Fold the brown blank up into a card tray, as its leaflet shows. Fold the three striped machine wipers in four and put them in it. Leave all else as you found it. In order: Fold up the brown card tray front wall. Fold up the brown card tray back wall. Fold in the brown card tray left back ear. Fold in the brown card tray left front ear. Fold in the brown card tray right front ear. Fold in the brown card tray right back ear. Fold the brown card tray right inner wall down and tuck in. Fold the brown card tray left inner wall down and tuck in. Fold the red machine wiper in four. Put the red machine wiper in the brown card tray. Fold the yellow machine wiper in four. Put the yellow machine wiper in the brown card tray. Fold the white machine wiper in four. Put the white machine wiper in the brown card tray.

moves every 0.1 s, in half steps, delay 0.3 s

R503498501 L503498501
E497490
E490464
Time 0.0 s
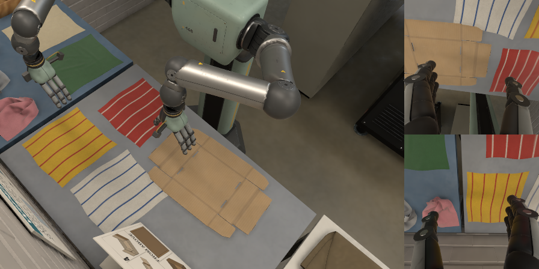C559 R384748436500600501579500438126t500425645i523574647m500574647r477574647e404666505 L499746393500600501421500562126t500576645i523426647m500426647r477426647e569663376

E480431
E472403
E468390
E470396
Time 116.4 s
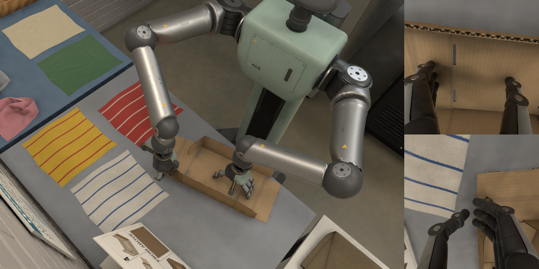C559 R492785376500600500544500590007t500487645i523511647m500511646r477506645e472681439 L558795370500600500409500541126t500576645i523426646m500426647r477426647e611688332

R535498519r500514504 Lt500494502r500508502
R539498515r500516505
R543500512r500519507 L503522500i500501501
R546502510m500505502r500522508
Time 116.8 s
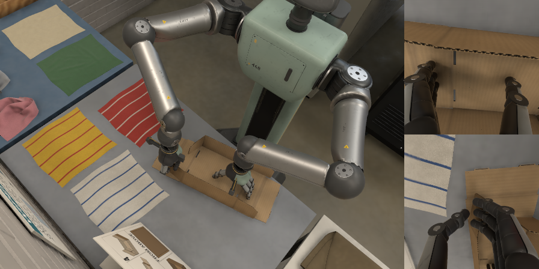C559 R496783381500600499544501590006t500487645i523511647m500510646r477503643e471679441 L559794370498600500409498541126t500576645i523426646m500426647r477426647e612688332

R549502505r500524509 L503522500
R550504502m500506502r500528509
R544510498
R538508490m500501500r500498499
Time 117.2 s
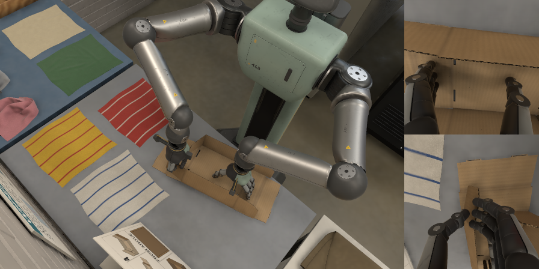C559 R503781382499600499545501589003t500487645i523511647m500507645r477501641e471678441 L559794370497600501409497542126t500576645i523426647m500426647r477426647e613688332

R537508486m500499500r500488497 Li500501500r500507502
R535510483r500487497
R530506479r500492498 Lt500497501
R526506482 L504520502r500506502
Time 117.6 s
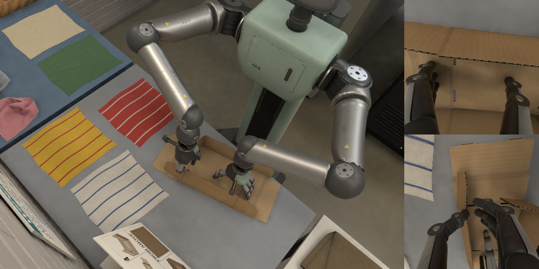C559 R511781381499600499544501590009t500486645i523511647m500513647r477523649e474678437 L559795370498600500409499541126t500574645i523426647m500426647r477427647e612688332

R524506482 Lr500506503
R519508482 Lt500497502
R516508482 L504522502r500505503
R513506485 Lt500498501m500502501
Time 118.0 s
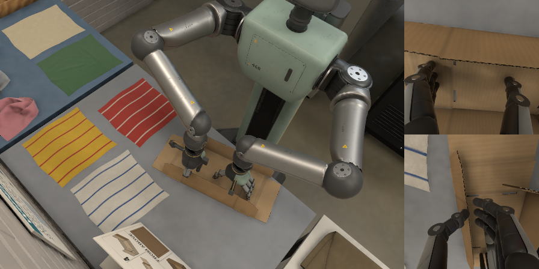C559 R517782377500600500544500590007t500487645i523511647m500512647r477512647e478680432 L559795370500600500409500541126t500574645i523426647m500427647r477427646e611688332

R510504487 Lr500505502
R505504493
R503502498
Rt500501500
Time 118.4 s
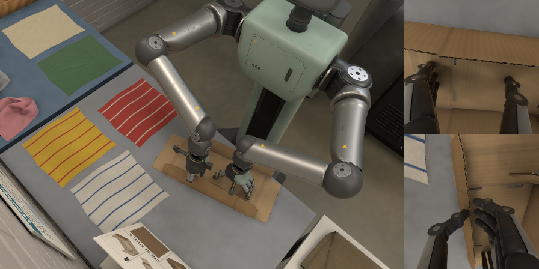C559 R520784374500600500544500590008t500486645i523511647m500512647r477512647e481681428 L559795370500600500409500541126t500574646i523426647m500426647r477427647e611688332

Lt500499500i500500501r500504501
Li500500501
Li500501500
Lt500499501i500501500
Rt500502500
Lt500499501m500502500
Lr500503502
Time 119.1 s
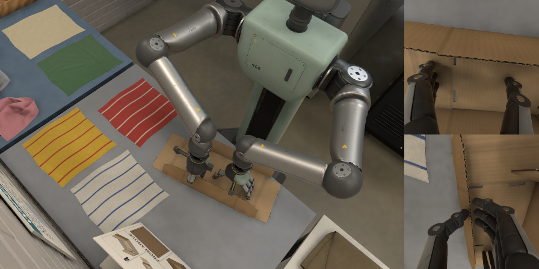C559 R520784373500600500544500590008t500486645i523511647m500512647r477512647e482682427 L559795370500600499409500541126t500575645i523426647m500426647r477427647e611688332

R498500504
R493494513t500502499e493488511
R486490521 Lt500500501m500501501
R477490526 Lr500503501
R469492529 Lt500501500i500500499
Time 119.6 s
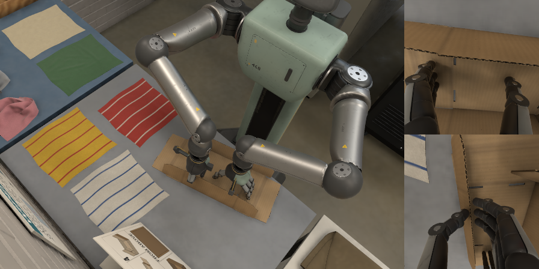C559 R520784373500600500544500590008t500486646i523511647m500512647r477512647e481681427 L559795370500600500409500541126t500575645i523426647m500427646r477427647e611688332

R464496528502500499500
R457498526t500503499 Lr500502501
R452502520 Lt500501499
R451504515 Li500500501r500502501
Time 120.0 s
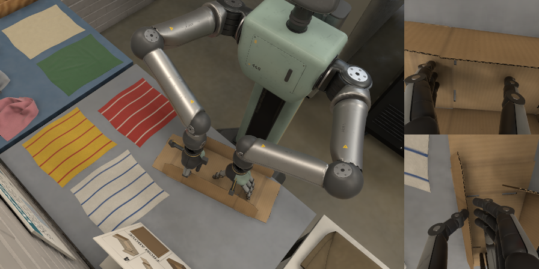C559 R515782379500600500543500590008t500486645i523511647m500512647r477512647e477679432 L559795370500600500409500541126t500575646i523426646m500427647r477427647e611688332

R449504507 Lt500501499
R450506498t500501499 Lt500501499
R458508492 Lt500501499
R464508490t500499500 Lm500501500
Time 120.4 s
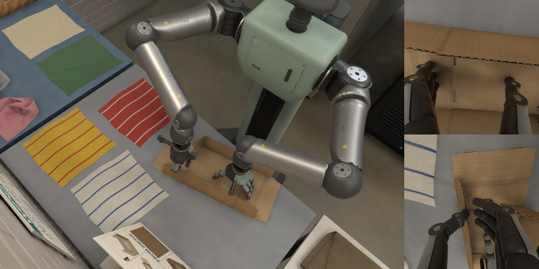C559 R504782383500600500543500590007t500488645i523511647m500512647r477512647e472679439 L559795370500600500409500541126t500575645i523425646m500426647r477426647e611688332

R470506488 Lt500501499
R479504489t500499501 Lr500502500
R491502495 Li500501500
R499500498 L504520502m500501501
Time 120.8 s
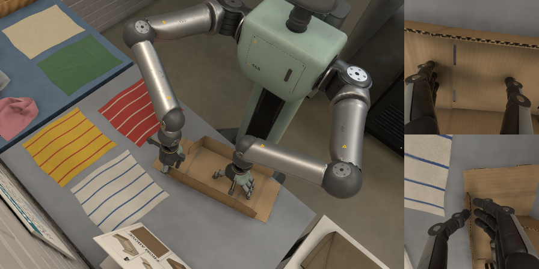C559 R495783381500600500544499590006t500488644i523511647m500512647r477512647e470679442 L559795370500600500409500541126t500575645i523425647m500426646r477426647e611688332

Lr500502501
L504522502
R502492499498496501500m500499500 Lt500500501i500502501
R500476497498490501500t500504498i500498499m500497499r500498499
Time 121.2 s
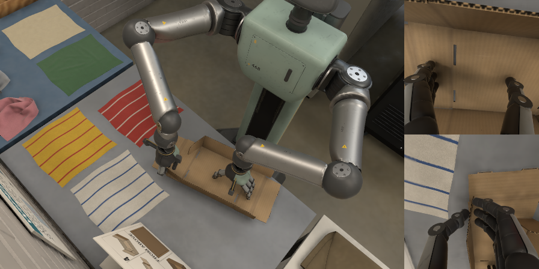C559 R493784380500600500544499590007t500487645i523511647m500512647r477512647e470680442 L559795370500600500409500541126t500576644i523426646m500426646r477426646e611688332

R500464497500484500500t500509496i500496498m500495498r500495498
R499466496500478500500t500513494i500494497m500493497r500493497 Lr500502502
R497476492500476500500t500511495i500494498r500494498e509476493
R496490485500472500500t500495502i500503501m500502501r500502501
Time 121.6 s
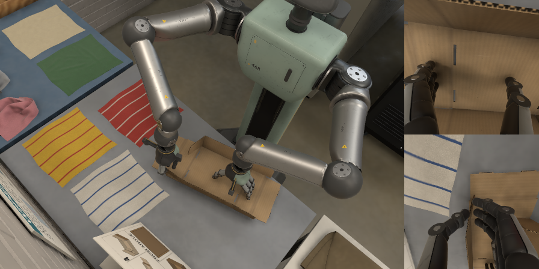C559 R493781379500600500539500592005t500488644i523510646m500510646r477511646e470678442 L559795370500600499409500541126t500576645i523426646m500426647r477426646e611688332

R493496478500468500500t500496503i500504502m500501501 Lm500502501
R491502472500466500500t500494503i500504502r500504502
R490500465498466501500
R489502460498464501500t500498501
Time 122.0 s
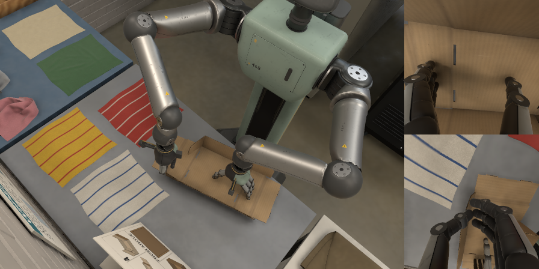C559 R492776377500600500520500598000t500493642i523507645m500509646r477507645e472674441 L558795370500600499409500541126t500575645i523426646m500426647r477426647e610688332

R488502459500464500500
R490504457500464500500 Li500503501
R489504463500464500500 Lr500502500
R492504471498464501500
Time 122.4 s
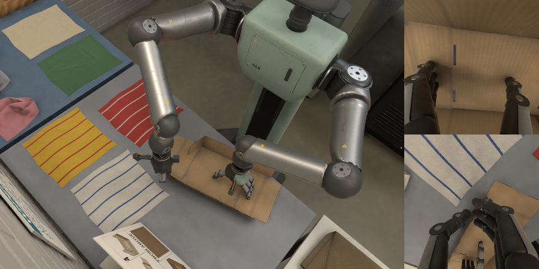C559 R490777369500600499494501600003t500489645i523510646m500509646r477510646e476673436 L559795370500600500409500541126t500576645i523426646m500426647r477426647e610688332

R494506479498466501500 Lm500502500
R496510488498466501500
R498518497500468500500
R502530499500470500500
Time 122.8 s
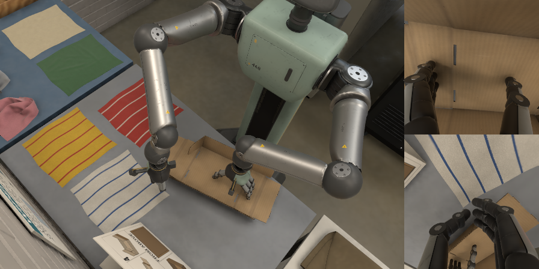C559 R488778362500600500470500595003t500489645i523510646m500509646r477510646e481673430 L559795370500600500409500541126t500576645i523426646m500426647r477426647e610688332

R500538500500474500500e501526492 Lt500499500m500502501
R500540500498476501500e500536490
R501536502500480500500
R500520500500488500500 Lt500499501
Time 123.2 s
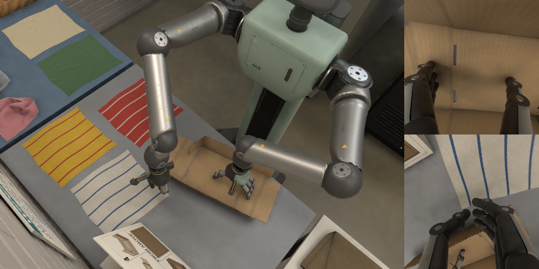C559 R488783361500600500446500584003t500489645i523510646m500509646r477510646e483675427 L559795370500600499409500541126t500576645i523426646m500426646r477426646e611688332

Lt500498501
Li500502502r500502502
hold
R501498504500504500500 Lt500498502i500503502
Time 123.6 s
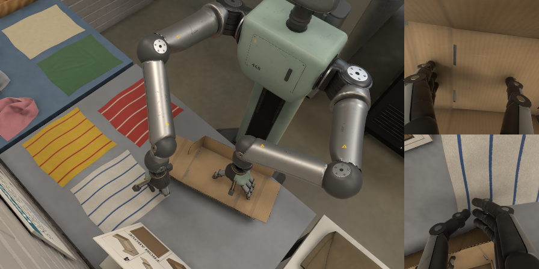C559 R487789361500600500436500577003t500489645i523510646m500509646r477510646e483680426 L559795370500600499409500541126t500576644i523426646m500426646r477426646e610688332

R503496510500508500500
R504496518500512500500 Li500503501m500503502r500503501
R503494523498514501500 Lt500498501
R504496525500516500500
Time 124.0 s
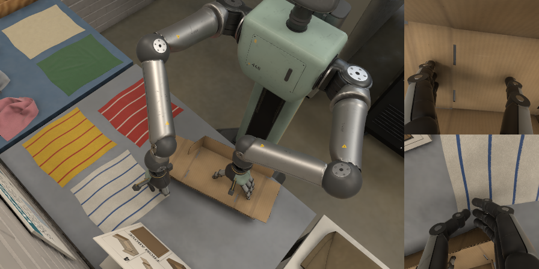C559 R487789361500600500438500578003t500489645i523510646m500509646r477510646e482680426 L558795370500600499409500541126t500576645i523426647m500426646r477426647e610688332

R507496525500518500500 L504522502t500498500i500503500
R508496527500522500500
R509494528500526500500
R511494530502530499500
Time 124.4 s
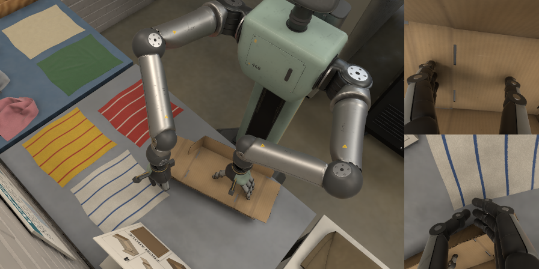C559 R488787366500600499446501584003t500489645i523510646m500509646r477510646e479679430 L559795370500600499409500541126t500576646i523426647m500426647r477426647e611688332

R515496529502534499500 Lm500503501
R518496529500536500500
R523494526500536500500 Lt500497501
R523494523502536499500
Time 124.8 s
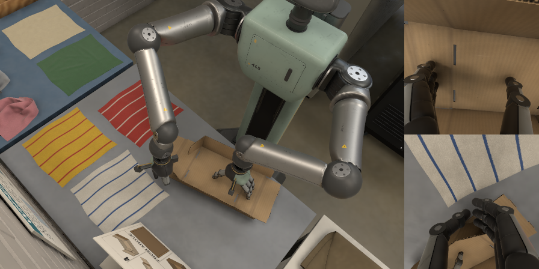C559 R490786372500600499465501594003t500489645i523510646m500509646r477510646e475678435 L559795370500600499409500541126t500576645i523426646m500426647r477426647e610688332

R526494520502536499500 Lm500503501
R529494518500538500500r500500501 Lr500504501
R531494514500538500500 Li500503502
R531494511500538500500
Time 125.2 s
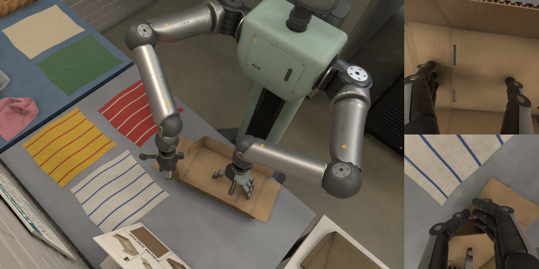C559 R495785378500600500491500600003t500489645i523510646m500509646r477510646e472680439 L558795370500600499409500541126t500576644i523426646m500426647r477426647e610688332

R531496507500538500500 Lt500496502
R531498504502538499500
R533500500502536499500r500500499
R529500495500536500500
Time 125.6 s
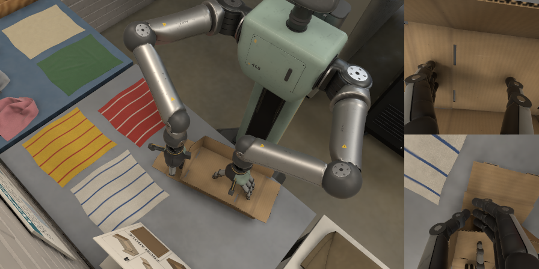C559 R501784380499600499520501598003t500489645i523510646m500509646r477509647e471681440 L559795370500600499409500541126t500576644i523426647m500426646r477426646e610688332

R526500495500536500500e510504484 Lm500504501
R525500493500534500500 Lt500495502i500503501
R524500492500532500500 Lr500504502
R520502490502532499500e515496480 Lt500495503
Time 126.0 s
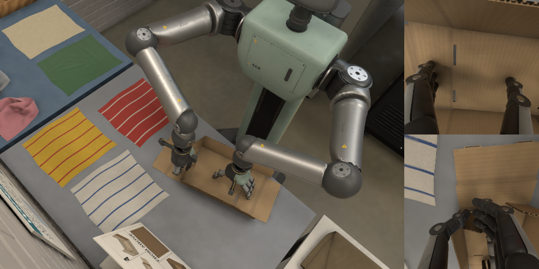C559 R507784380499600499547501588003t500489645i523510646m500509646r477509646e472683438 L559795370500600499409500541126t500576644i523426647m500426646r477426646e610688332

R519504488502530499500e518490478 Lr500505502
R517504486500530500500r500501501e517496479 Lr500505502
R514506489500528500500 L504522502t500495502
R511504489500526500500
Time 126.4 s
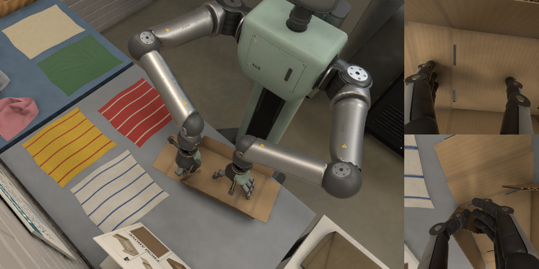C559 R512784378500600500567500574003t500489645i523510646m500509646r477509646e475683434 L559795370500600499409500541126t500576645i523426647m500426646r477425646e610688332

R509504488500522500500
R507504489500518500500
R505502493 Lm500504502
Li500503501r500505503
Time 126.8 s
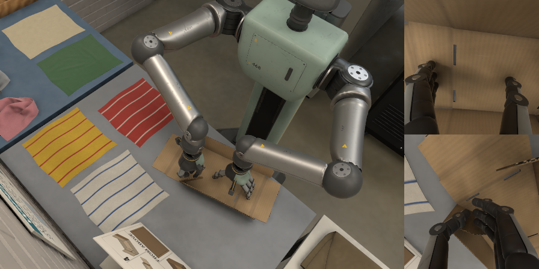C559 R515785376500600500581500559003t500489645i523510646m500509646r477510647e478683431 L559795370500600499409500541126t500576645i523426647m500426646r477426646e610687332

Lt500494502
Lm500504502
Lr500506502
Lt500495502
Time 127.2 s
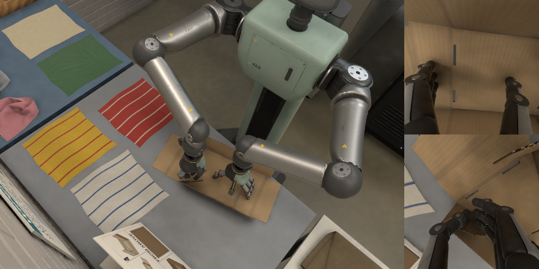C559 R516786374500600500584500554003t500489645i523510646m500509646r477510647e479685430 L558795370500600499409500541126t500576645i523426647m500426646r477425647e610687332

hold
Rr500500499
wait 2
Lr500507502
hold
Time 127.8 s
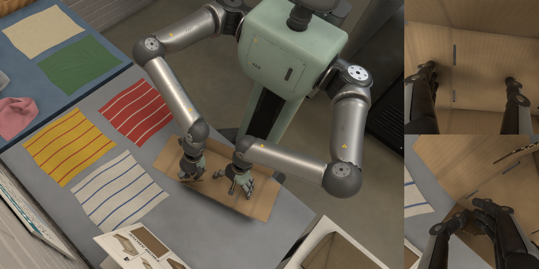C559 R516786375500600500584500555003t500489645i523510646m500509646r477510647e478685430 L558795370500600499409500541126t500576645i523426646m500426647r477425647e610687332

R500500503500498500500
R496498508500492500500r500500501
R491496512500484500500 Lt500494503m500505502
R487496515500478500500 Lr500507503
R484494518500472500500
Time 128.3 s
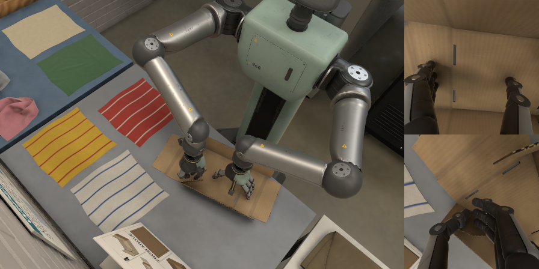C559 R516786375500600500584500555003t500489645i523510646m500509646r477510646e478685430 L558795370500600499409500541126t500576645i523426647m500426647r477425646e610687333

R479494519500470500500
R475494517500468500500
R471496515500466500500 Lt500494502
R466494511500468500500
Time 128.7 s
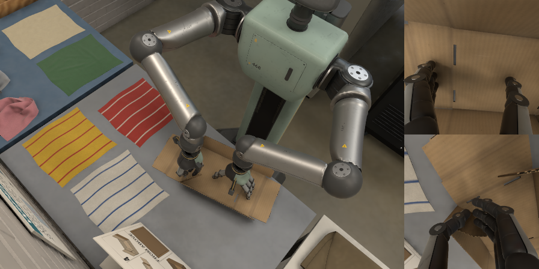C559 R513785378500600500574500567003t500489645i523510646m500509646r477510647e476683433 L559795370500600499409500541126t500576645i523426647m500426647r477426646e610687332

R465494510500474500500
R465494507500482500500 Lr500508503
R464494503500488500500
R466492499500490500500e497490510
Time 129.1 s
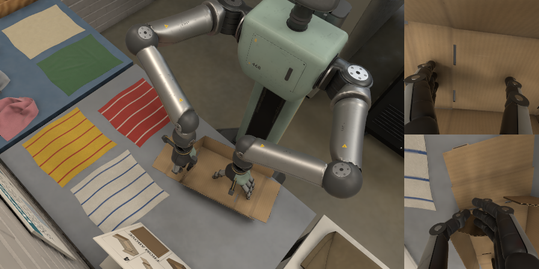C559 R507784381500600500555500583003t500489645i523510646m500509646r477510647e473680438 L558795370500600499409500541126t500576645i523426647m500426647r477426646e610687332

R470494498500492500500e497488510
R479494499
R489496499
Lt500493503
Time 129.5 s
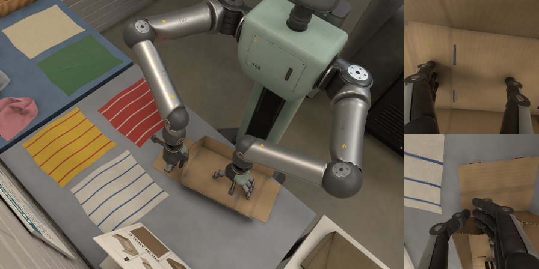C559 R500783382500600500546500589003t500489645i523510646m500509646r477510647e471678441 L558795370500600499409500541126t500576645i523426647m500426647r477426646e610688332

hold
hold
R505484506t500497500i500503500m500503500r500503499
R505468513t500494500i500506500m500507500r500506499
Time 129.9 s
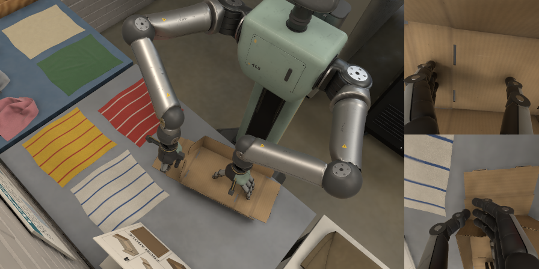C559 R496782382500600500544500590003t500489645i523510646m500509646r477510647e470677443 L558795370500600499409500541126t500576645i523426647m500426647r477426646e610688332

R509460518t500490500i500509500m500510500r500509500 Lr500509503
R513462523t500489500i500511500m500511500r500511500
R522474528498498501500t500488500i500512500m500512500r500512500 Lm500506501
R533492533495498504500t500489500i500510500m500510500r500510500
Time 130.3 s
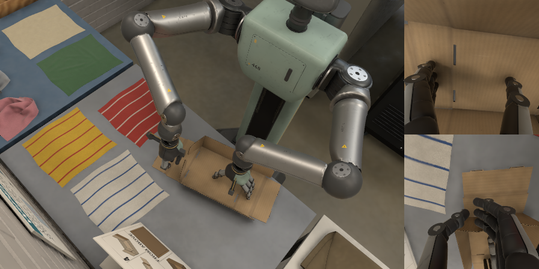C559 R496777383500600499544500590010t500486645i523513646m500513646r477513646e470675444 L558795370500600499409500541126t500576645i523426647m500426647r477426646e610688332

R550500537494500505500
R566500542492500503500 Lt500492503m500505502r500509504
R580500547492500503500r500502500e507494489
R589500549492500503500e517492474
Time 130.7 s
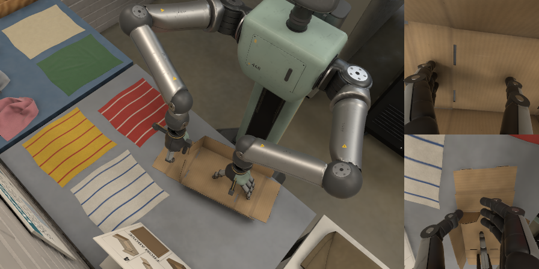C559 R502773390498600497543504590035t500473645i523526646m500526646r477525646e468672449 L559795370500600499409500541126t500576645i523426647m500427646r477426646e610688332

R595500547492500503500e526492459
R597502546492500503500
R592502543492500503500
R581502536492498503500
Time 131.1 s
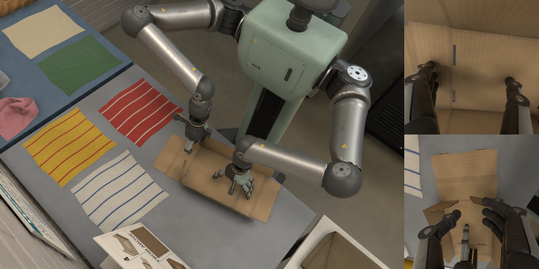C559 R520773400495599491543511590040t500470645i523528646m500528646r477528646e469671447 L558795370500600499409500541126t500576645i523426646m500426646r477425647e611688332

R565502525492498503500e559480439 Lm500504502r500510503
R548504516495500504500e559468449
R526508507497500502500e541482468
R511518501 Li500503502
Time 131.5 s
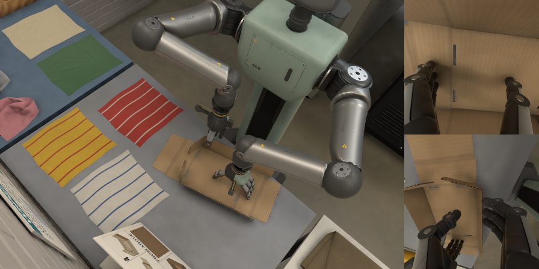C559 R538774408493598484542517589040t500470645i523528646m500528646r477528646e479670434 L558795370500600500409500541126t500576645i523426646m500426646r477426647e610688332

R501536494497500500500 Lm500504502
R497550490
R493550488500500500500
R493542488
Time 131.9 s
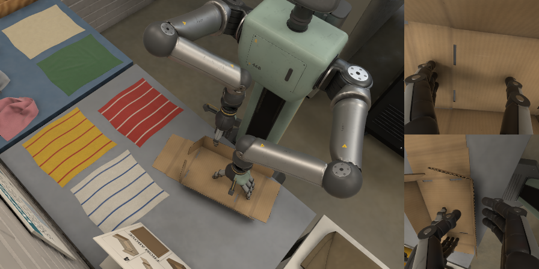C559 R543777409491598482542521589040t500470645i523528646m500528646r477528646e488667425 L559795370500600499409500541126t500576645i523426647m500426647r477426647e610688333

R495524494 Li500503501
hold
Li500503500
hold
